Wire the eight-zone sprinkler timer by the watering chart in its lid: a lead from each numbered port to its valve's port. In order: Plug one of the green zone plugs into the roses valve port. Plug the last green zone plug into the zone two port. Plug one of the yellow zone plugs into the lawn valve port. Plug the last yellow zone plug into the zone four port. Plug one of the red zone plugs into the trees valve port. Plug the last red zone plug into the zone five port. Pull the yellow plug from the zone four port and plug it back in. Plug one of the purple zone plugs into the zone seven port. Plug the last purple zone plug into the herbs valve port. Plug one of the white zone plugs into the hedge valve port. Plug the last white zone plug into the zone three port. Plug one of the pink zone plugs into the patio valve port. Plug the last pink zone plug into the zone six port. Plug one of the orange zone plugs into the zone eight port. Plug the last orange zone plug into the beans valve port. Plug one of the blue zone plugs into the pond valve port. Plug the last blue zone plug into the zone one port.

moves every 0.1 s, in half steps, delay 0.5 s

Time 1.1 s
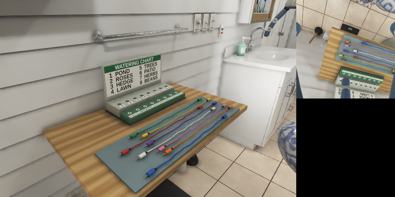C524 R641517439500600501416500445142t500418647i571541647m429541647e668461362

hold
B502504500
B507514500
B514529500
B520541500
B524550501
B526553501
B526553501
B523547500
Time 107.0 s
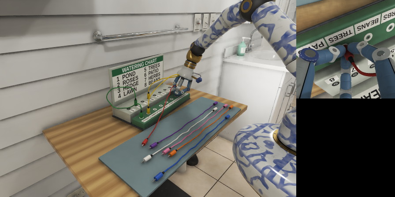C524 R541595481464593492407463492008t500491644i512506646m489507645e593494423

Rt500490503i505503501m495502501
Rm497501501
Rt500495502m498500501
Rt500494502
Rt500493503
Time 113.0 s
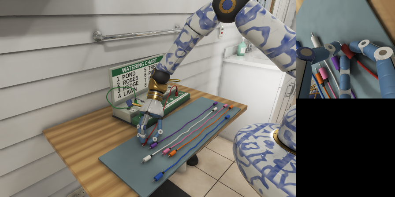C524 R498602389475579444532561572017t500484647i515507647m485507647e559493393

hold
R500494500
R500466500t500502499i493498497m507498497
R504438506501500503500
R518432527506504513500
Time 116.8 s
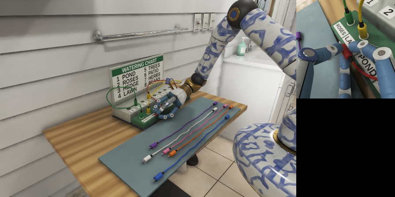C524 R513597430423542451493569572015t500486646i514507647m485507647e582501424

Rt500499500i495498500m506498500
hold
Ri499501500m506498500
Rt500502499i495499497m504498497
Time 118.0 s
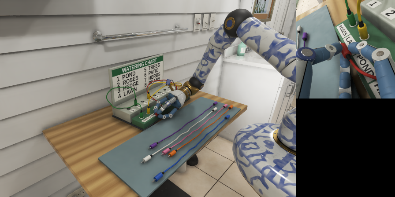C524 R513598431424535445485573566010t500485646i512506646m489505646e583507428

R529392514543502479500t500509496i486493492m514494492
R528390516544502477500
R530392517544502477500
R528392516544502477500i486492492
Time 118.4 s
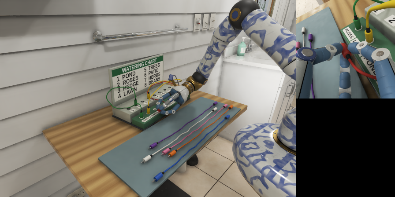C524 R516590429424539448487570570010t500486646i512506646m489505646e585498423

R525394519544502477500
R522396522544500475500
R510410533543500472500
R493426544543500472500
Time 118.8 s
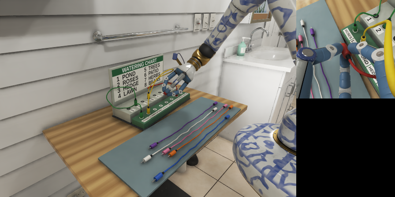C524 R523569432430562464498548587009t500486645i511506646m489504646e593475402

R473444561545500473500
R458462572545500473500
R444478582543500472500
R436490588543500472500
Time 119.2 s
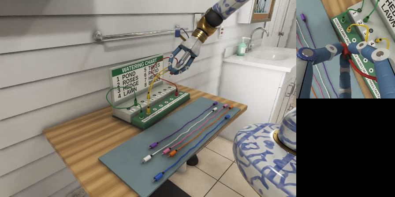C524 R529548437442580488505518598009t500486645i511506646m489504646e603464380

R434510587541500474500
R438532582535500472500
R452562566522500472500
R469590542509500474500e419552527
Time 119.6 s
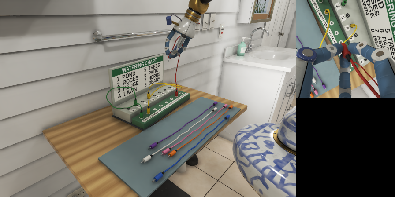C524 R525535449458590515505486599009t500486645i511506646m489504646e601464377

R485608520499500478500
R494614506493500483500
R499612502490500486500
R500606500491500489500
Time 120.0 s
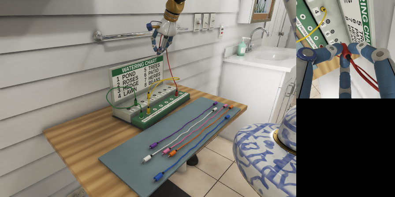C524 R513536467476589539500460591009t500486645i511506646m489504646e585471385

R500594500494500492500
R501580498497500497500
R503554499
R500524500
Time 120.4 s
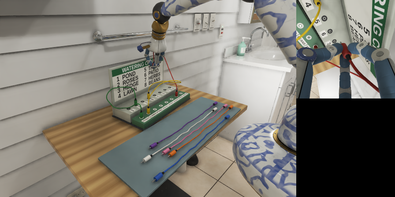C524 R509559473492591540492460591009t500486646i511506646m490504646e569483393

R500506500
hold
hold
hold
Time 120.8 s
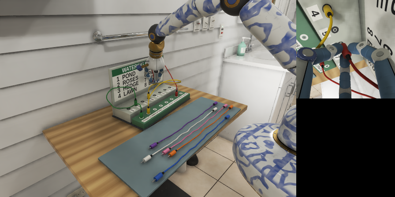C524 R509578473496593536491464593009t500486646i511506646m490504646e564490396

hold
hold
hold
hold
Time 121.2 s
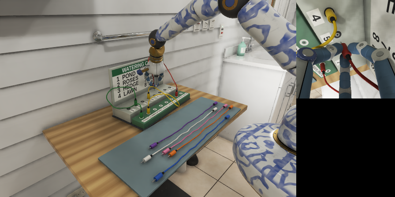C524 R509580473496593536491464593009t500486646i511506646m490504646e564490396

hold
R500510500499500502500
R502520501498500506500
R504526501497500508500
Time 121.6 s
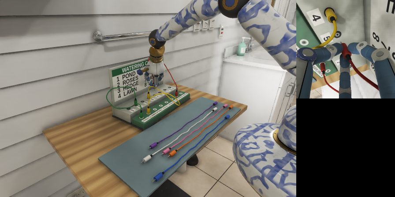C524 R509580473496593536491464593009t500486646i511506646m490504646e564490396

R504526501497500508500
R502522501
R500514500499500502500
R500512500
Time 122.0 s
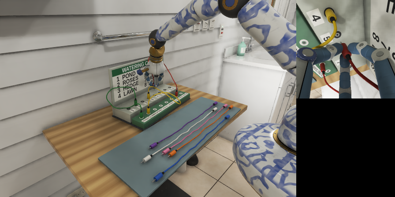C524 R509580473495593536491464593009t500486646i511506646m490504646e564490396

R500512500
hold
hold
hold
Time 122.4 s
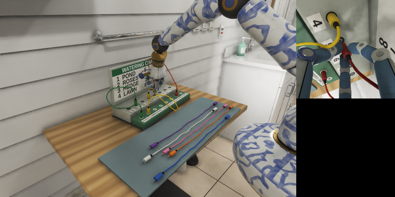C524 R510586473491593534492465593009t500486646i511506646m490504646e564490398

hold
R500510500t500514492i478488486m521489486
R500516500t500521488i471484478m528485478
R500520500t500521487i471484477
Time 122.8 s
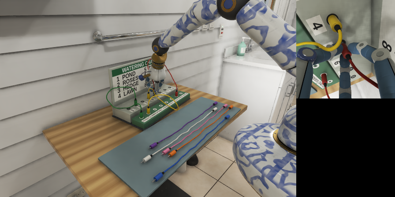C524 R510587473491594534492465593009t500486645i511506646m490504646e564491398

R500522500t500520488m529485478
R500526500
R500526500
R500524500
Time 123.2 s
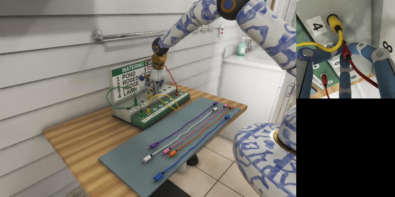C524 R510588473491593534492465593008t500487645i511506646m490504646e564491399

hold
hold
R499508502
R499498502i473482478m528484478
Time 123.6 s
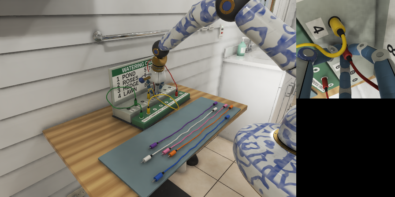C524 R510590473491593535492465593007t500489644i510507646m490505646e563492399

R497496501t500511494i480487486m520489486
R498496499t500499500i496496496m504499496
Rt500490502i508504500m492506500
Rt500489502i510505501m490508501
Rt500489502i511505501m490508501
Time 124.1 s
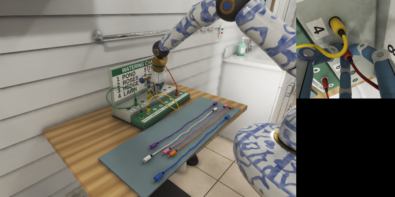C524 R510590473491593534492465593007t500489644i510508646m490505646e563492399

Rt500492501i506503501m495504501
Rt500494501i501501500m499501500
Rt500495502
hold
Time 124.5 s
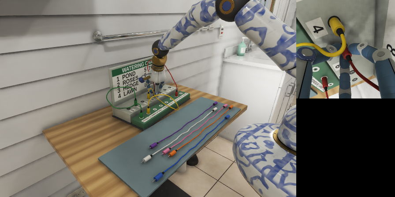C524 R509590473491594534492465593016t500483645i513508645m486507645e563492399

hold
R502482501t500487501i506503500m494503500
R502462501t500485501i507503500
R500450500t500492500i506503500m494503500
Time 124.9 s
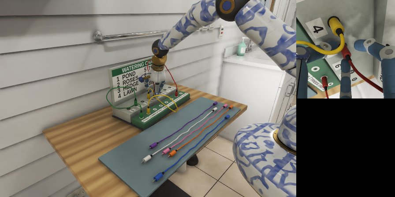C524 R509590473491594534492465593031t500477646i520512646m480512646e563492399

R500450500t500501499
R502450494t500505499
R509450486t500504500
R515452474
R521456463
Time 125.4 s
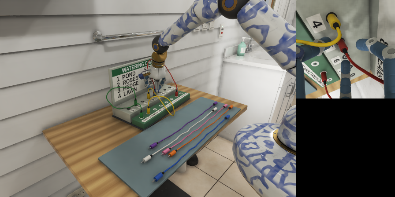C524 R510585473491594534492465593046t500464647i525514646m475514646e565490398

R524458455
R527460452498498499500t500503500i498499500m502499500
R532462450499492497500t500506500i493496500m507496500
R539468448498484495500i496498500m509495500
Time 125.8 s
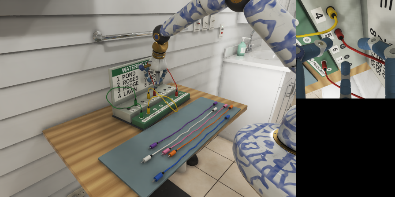C524 R511574471491593534492465593046t500468647i527515647m473515646e568486395

R546474446498472493500t500506500i496498500m504498500
R552480446497462490500t500505500i496498500m504498500
R555486449498456489500t500504499i495497499m503498499
R553492455498452489500t500502500i499499500m502499500
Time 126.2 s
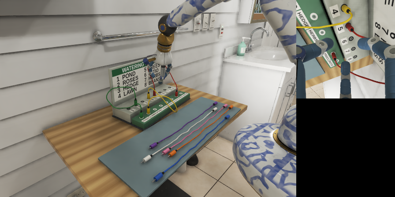C524 R516566462490594534491465593044t500470647i526515646m474515646e574477388

R551494456497452490500t500502499i498499499m502499499
R553494457497452490500t500506498i494496497m506496497
R553494457499452491500t500500501i499500500m500500501
R553496457499450491500t500499501
